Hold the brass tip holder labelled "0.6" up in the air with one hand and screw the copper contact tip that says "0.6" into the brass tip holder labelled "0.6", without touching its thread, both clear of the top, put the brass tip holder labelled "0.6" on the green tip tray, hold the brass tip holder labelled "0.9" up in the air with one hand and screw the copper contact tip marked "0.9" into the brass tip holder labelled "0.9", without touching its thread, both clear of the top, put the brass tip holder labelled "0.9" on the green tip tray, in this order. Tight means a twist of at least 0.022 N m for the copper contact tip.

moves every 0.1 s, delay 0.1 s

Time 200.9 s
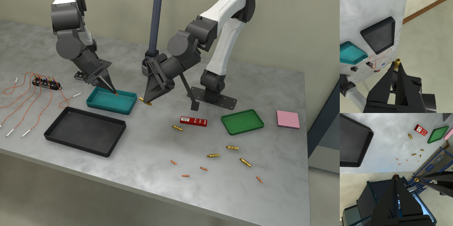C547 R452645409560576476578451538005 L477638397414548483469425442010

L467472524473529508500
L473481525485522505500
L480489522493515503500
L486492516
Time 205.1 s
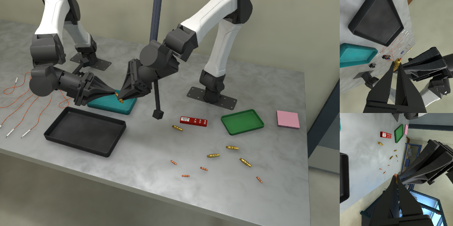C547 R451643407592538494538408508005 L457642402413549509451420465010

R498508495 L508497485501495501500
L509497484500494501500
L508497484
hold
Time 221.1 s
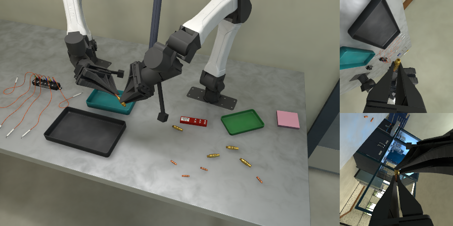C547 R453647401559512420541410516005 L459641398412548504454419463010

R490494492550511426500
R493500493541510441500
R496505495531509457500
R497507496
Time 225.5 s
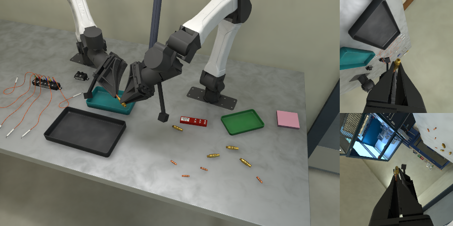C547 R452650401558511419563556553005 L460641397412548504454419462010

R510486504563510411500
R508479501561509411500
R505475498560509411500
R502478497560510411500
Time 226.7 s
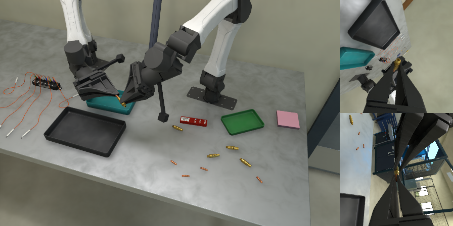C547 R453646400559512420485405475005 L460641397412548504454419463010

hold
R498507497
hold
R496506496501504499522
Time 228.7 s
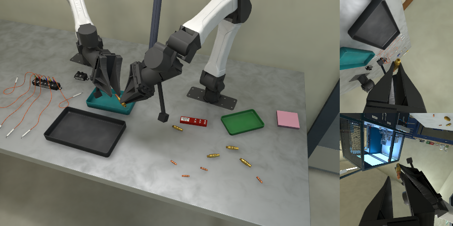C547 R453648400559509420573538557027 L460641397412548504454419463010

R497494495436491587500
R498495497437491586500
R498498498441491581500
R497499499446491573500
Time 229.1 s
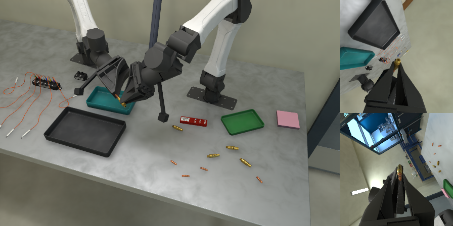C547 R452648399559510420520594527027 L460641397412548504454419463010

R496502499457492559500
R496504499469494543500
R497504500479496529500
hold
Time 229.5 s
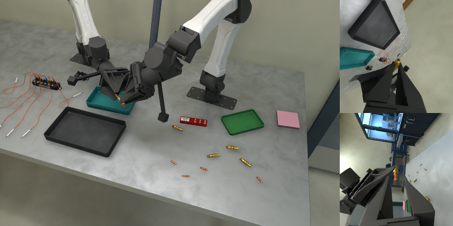C547 R451650399559512420470595493027 L460641397412548504454419463010

hold
hold
R501500501508501489479
R503498501519504474500
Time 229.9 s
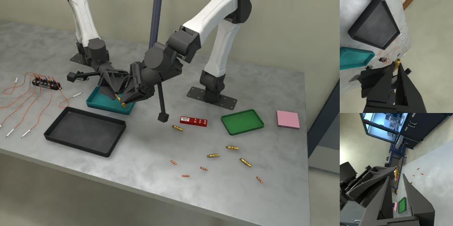C547 R451649399558511419462592486027 L460641397412548504454419463010

R505500503533507456500
R506502505545509440497
R505501505555511429500
R505499507560511421500
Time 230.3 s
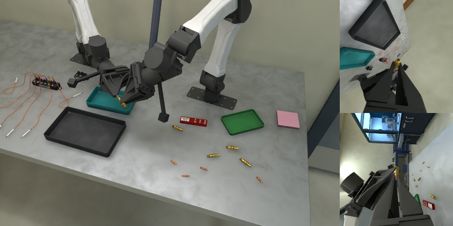C547 R452649399559512420489599506005 L460641397412548504454420462010

R507496508562511416504
R508492509563511414500
R511493508564511413500
R512494507565511413500
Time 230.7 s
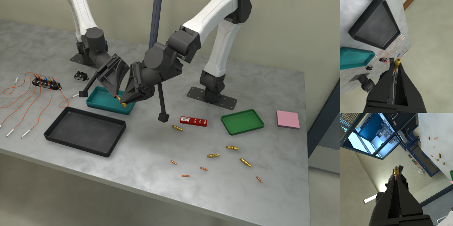C547 R452650400558513420550572548005 L460641397412548504454420462010

R512488504564510412500
R511480502562510412500
R509476500561510411500
R506474498560510412500
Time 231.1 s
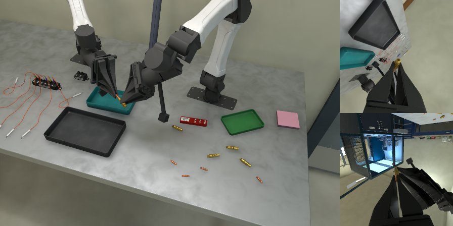C547 R453649401559513420581495559005 L460641397412548504454419462010

R503478496560511412500
R499483496561511412500
R496484494560512412500
R493486492559512414500
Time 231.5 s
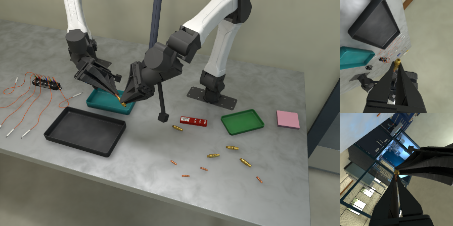C547 R454647401559513421555422528005 L460641397412548504454419462010

R492490491555512419500
R491495492551512427500
R493501493542511441500
R496506495532509457500
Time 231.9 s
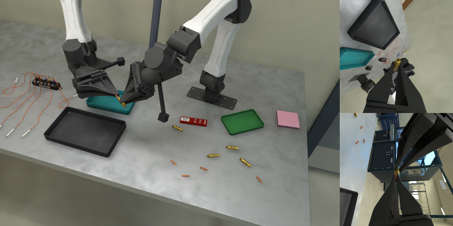C547 R453646400560512421497402482005 L460641397412548504455419463010

R497508496
R498508497
hold
hold
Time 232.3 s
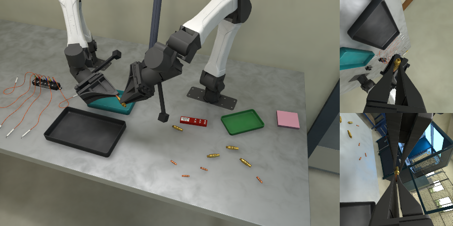C547 R453646400561512421470412464005 L460641397412548504455419463010

R493502495492503512522
R491497494479501529500
R494497496466497547500
R498496499455493562500
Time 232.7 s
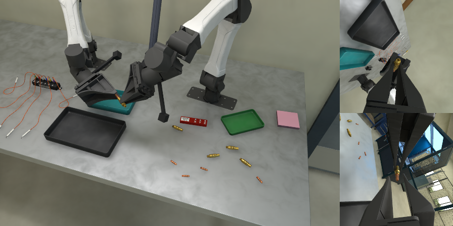C547 R453647399559512420475409468027 L460641397412548504455419463010

R498491499446491573500
R497490498440490580500
R495493498438490585500
R494498497438491587500
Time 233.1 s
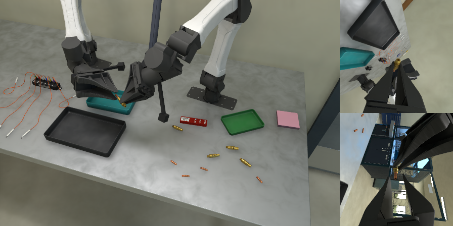C547 R453645400558510420527404507027 L460641397412548504455419463010

R493504499439490589500
R492506500440490589500
R490500498438491589500
R490494495436492588500
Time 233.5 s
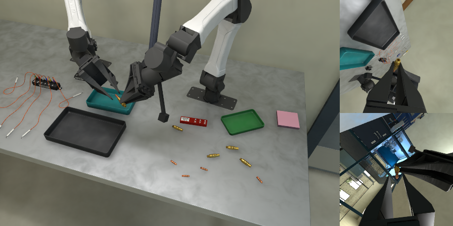C547 R453647400559510420575456549027 L460641397412548504455419463010

R491497494436492588500
R492504494438492589500
R493504495437492589500
R495498495436491588500
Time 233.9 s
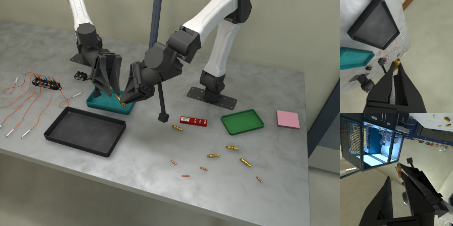C547 R453647400559510420572539558027 L460641397412548504455419463010

R497494495436490587500
R499494496437490585500
R499496497441490579500
R498499498446490572500
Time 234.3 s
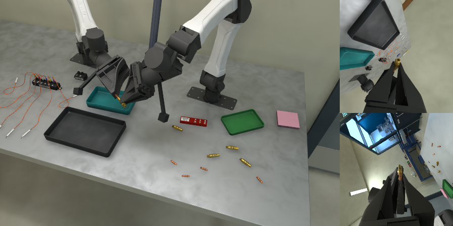C547 R452647399559511420519594527027 L460641397412548504455419463010

R497503499457491558500
R497505500469493543500
R498504500
R498501500487497517500
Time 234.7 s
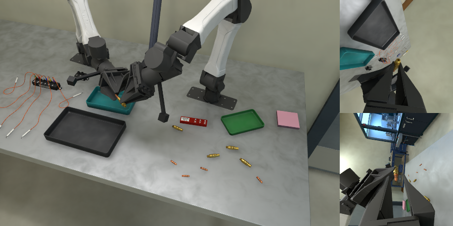C547 R451649398559514420469595494027 L460641397412548504455419463010

hold
hold
R504499502507500488479
R507496502517501472500
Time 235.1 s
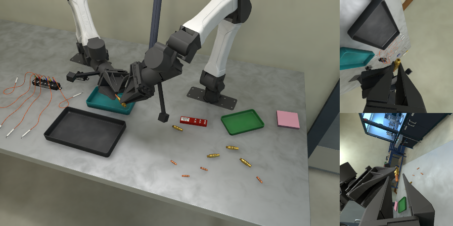C547 R451648398559513420462592487024 L460641397412548504455419463010

R507499503531504455500
R505501503543508439497
R504500504553510428500
R505498505559511421500
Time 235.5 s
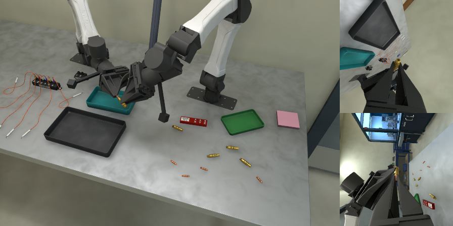C547 R452649399560511421489599506005 L460641397412548504454420462010

R506494507562511416504
R508491508563511414500
R510493508564511413500
R511495506565511412500
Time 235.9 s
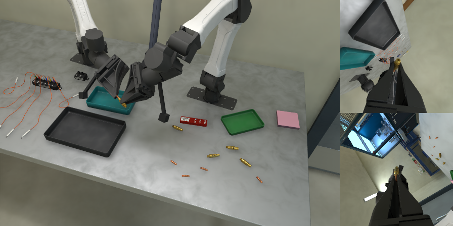C547 R452650400559511420550572547005 L460641397412548504454420462010

R511491505565511412500
R509487503564510412500
R508480501562510412500
R505476498560509411500
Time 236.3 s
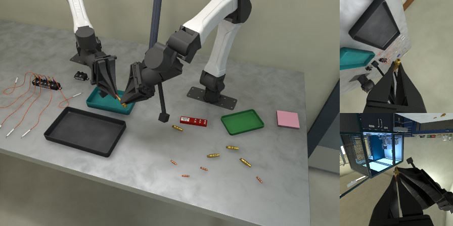C547 R453649401559511420581495559005 L460641397412548504454420462010

R502479496560510412500
R499483496561511412500
R496485494560512413500
R493486492559512414500
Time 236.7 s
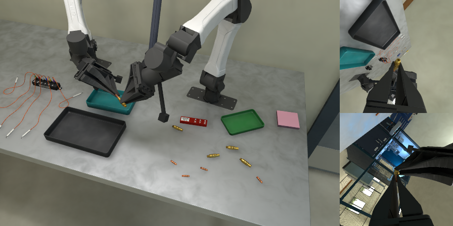C547 R454648401559511420555422529005 L460641397412548504454419462010

R491490491556512419500
R490494492551512427500
R493500493542511441500
R496504495532509457500
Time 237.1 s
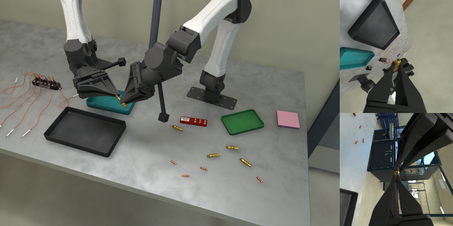C547 R454646400559512420496402483005 L460641397412548503455419462010

R497506496
hold
hold
R493500495492503510522
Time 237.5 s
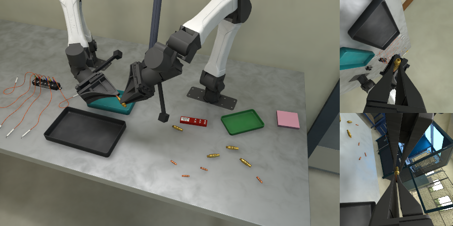C547 R454646400560512421470412464005 L460641397412548503455419462010

R491495494478501529500
R494496496464498548500
R498496499454494563500
R499492499445491574500
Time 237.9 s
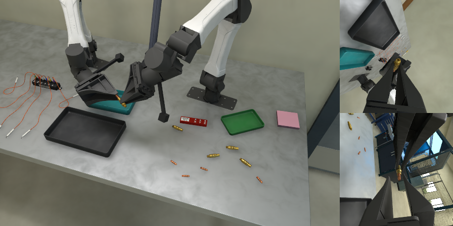C547 R453648399558513420485405474027 L460641397412548503455419462010

R497491498440490581500
R496493497438490585500
R494498497438491587500
R493504499439491588500
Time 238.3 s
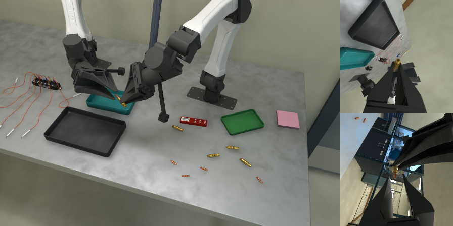C547 R453646400557509419543412521027 L460641397412548503455419462010

R491507500440491589500
R490501498438492589500
R490495496436493588500
R491499495437493588500
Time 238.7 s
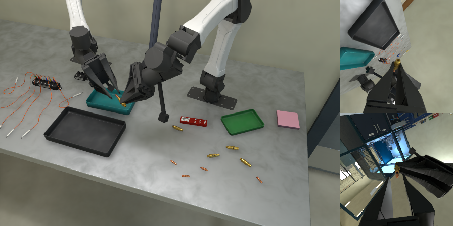C547 R453646400558508419580477556027 L460641397412548503455419462010

R491505495439493589500
R493504495438493588500
R495497495437492587500
R497494496436491586500
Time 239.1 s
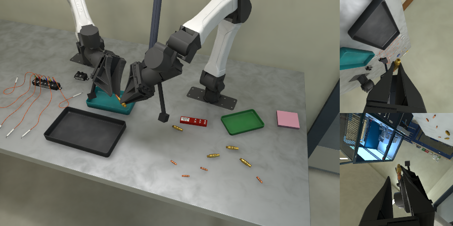C547 R453648400559509420562558553027 L460641397412548503455419462010

R499494497437491585500
R499497498441491580500
R498498498446491573500
R498501499457493558500
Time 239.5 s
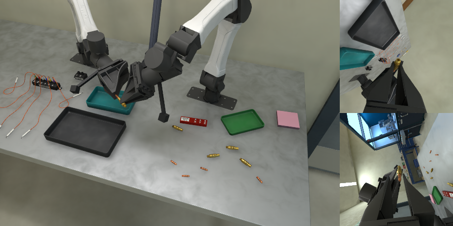C547 R452648399560511420504599516027 L460641397412548503455419462010

R497504499469494543500
R498504500
hold
hold
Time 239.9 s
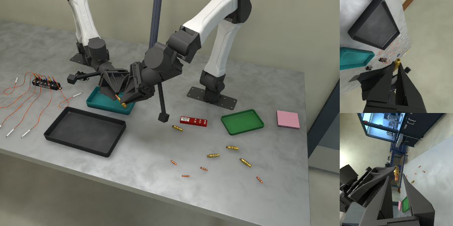C547 R452649398559512420466593489027 L460641397412548503455419462010

R499502501495499506500
hold
hold
R501502501508501489479
R502499500518504474500
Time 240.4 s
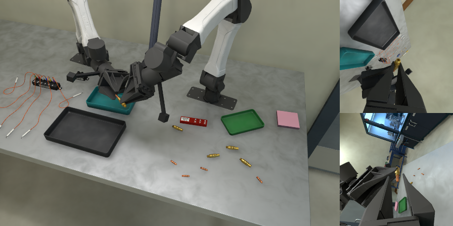C547 R451648398559511420463592485027 L460641397412548503455419462010

R504501502532506456500
R505502503544509440497
R504501504553510428500
R505500506559510421500
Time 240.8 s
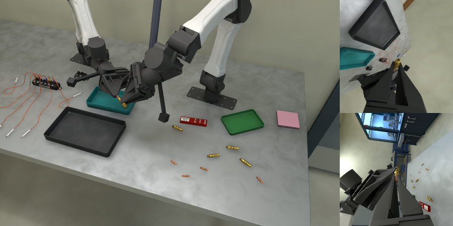C547 R452649399560511420482598500005 L460641397412548503454420462010

R506496507562511416504
R508493508564511413500
R511495508565510412500
R512496507566511412500
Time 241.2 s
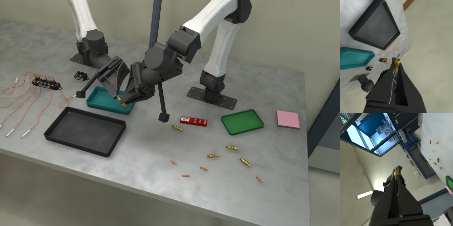C547 R452650399559511420543580542005 L460641397412548503454420462010

R512493506565511412500
R511487504564510412500
R509480502562510412500
R506475499560509411500
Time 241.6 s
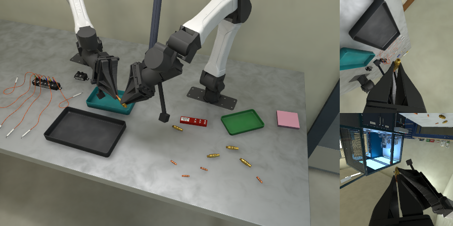C547 R453650400559511420580506560005 L460641397412548503454420462010

R503478497561510411500
R500482496561511411500
R496484494561511412500
R494485492559512414500
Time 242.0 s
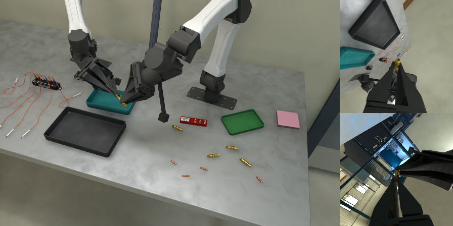C547 R454648401559512420561429534005 L460641397412548504454419462010

R492489491556512419500
R491493492551512427500
R494499493541511441500
R496504495531509457500
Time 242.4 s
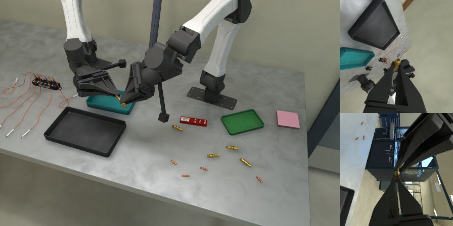C547 R454646400559512420503401487005 L460641397412548503455419462010

R498506496521507471500
hold
hold
R493500495493503510522
